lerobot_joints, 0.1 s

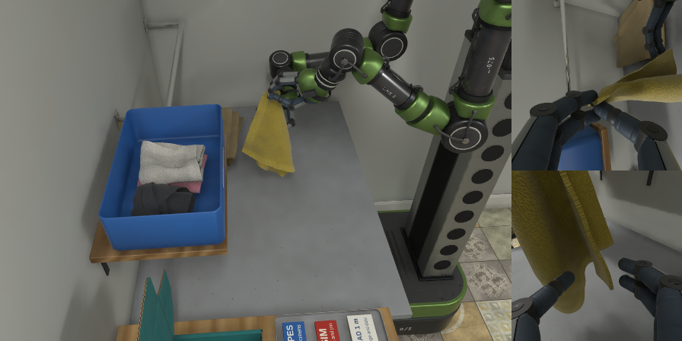R joints -2 1 84 71 -96 10, 519 0 192, 50 76 -42, 84 -55 0, 53, tips 0 -36 145, 12 34 147, -12 35 147. L joints -13 -8 136 5 -102 -10, 510 84 372, 83 -39 -41, -37 17 -91, 0, tips 0 5 141, 12 -7 145, -12 -1 143. Torso joints 722. Base. Camera 574 1041 1001, -1 -73 -68, -100 4 -3
{"right_j1.pos": -1.8, "right_j2.pos": 1.4, "right_j3.pos": 84.3, "right_j4.pos": 70.6, "right_j5.pos": -95.8, "right_j6.pos": 9.9, "right_grip.pos": 42, "right_thumb_x.pos": 0.0, "right_thumb_y.pos": -35.6, "right_thumb_z.pos": 145.5, "right_index_x.pos": 11.5, "right_index_y.pos": 34.2, "right_index_z.pos": 147.0, "right_middle_x.pos": -11.5, "right_middle_y.pos": 34.6, "right_middle_z.pos": 146.9, "left_j1.pos": -13.0, "left_j2.pos": -8.5, "left_j3.pos": 136.2, "left_j4.pos": 5.4, "left_j5.pos": -102.0, "left_j6.pos": -9.8, "left_grip.pos": 0, "left_thumb_x.pos": 0.0, "left_thumb_y.pos": 5.4, "left_thumb_z.pos": 141.4, "left_index_x.pos": 11.5, "left_index_y.pos": -7.4, "left_index_z.pos": 145.2, "left_middle_x.pos": -11.5, "left_middle_y.pos": -0.8, "left_middle_z.pos": 142.5, "t1.pos": 721.9, "forward.pos": 0.0, "left.pos": 0.0, "turn_left.pos": 0.0}

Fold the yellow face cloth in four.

{"right_j1.pos": -3.5, "right_j2.pos": 2.3, "right_j3.pos": 82.7, "right_j4.pos": 70.7, "right_j5.pos": -94.0, "right_j6.pos": 9.8, "right_grip.pos": 42, "right_thumb_x.pos": 0.0, "right_thumb_y.pos": -35.5, "right_thumb_z.pos": 145.5, "right_index_x.pos": 11.5, "right_index_y.pos": 34.2, "right_index_z.pos": 147.0, "right_middle_x.pos": -11.5, "right_middle_y.pos": 34.5, "right_middle_z.pos": 146.9, "left_j1.pos": -13.0, "left_j2.pos": -8.5, "left_j3.pos": 136.3, "left_j4.pos": 5.4, "left_j5.pos": -102.0, "left_j6.pos": -9.8, "left_grip.pos": 0, "left_thumb_x.pos": 0.0, "left_thumb_y.pos": -8.4, "left_thumb_z.pos": 134.2, "left_index_x.pos": 11.5, "left_index_y.pos": 8.2, "left_index_z.pos": 138.2, "left_middle_x.pos": -11.5, "left_middle_y.pos": 7.2, "left_middle_z.pos": 138.0, "t1.pos": 721.9, "forward.pos": 0.0, "left.pos": 0.0, "turn_left.pos": 0.0}
